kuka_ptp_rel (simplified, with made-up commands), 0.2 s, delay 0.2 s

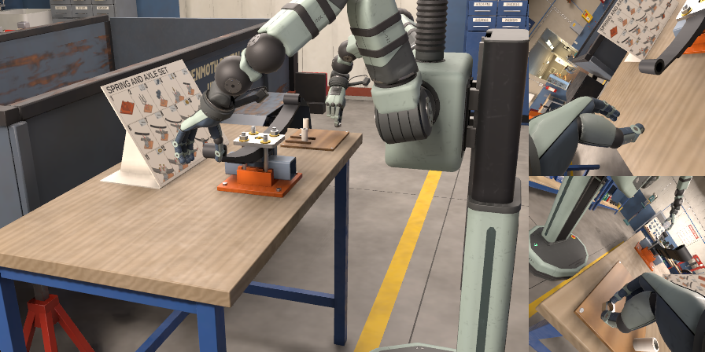R joints 138 57 -7 68 24 -79 -154, 387 -508 842, 0 4 -100, 1 100 4, 7, tips 13 24 104, 13 50 105, 6 37 54, -8 35 48. L joints 168 10 -44 116 -36 -22 -37, 433 379 999, 0 0 -100, -97 25 0, 40, tips 37 -22 103, 17 -75 105, 6 -75 107, -11 -74 102. Torso joints 634. Base. Camera -108 1451 1388, 34 -88 -34, -94 -35 -3

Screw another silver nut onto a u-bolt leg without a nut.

R: PTP_REL {A1 4.62, A2 -1.97, A3 -2.81, A4 0.73, A5 1.19, A6 -2.37, A7 0.31}
R: GRIP(0.0)
L: GRIP(39.9)
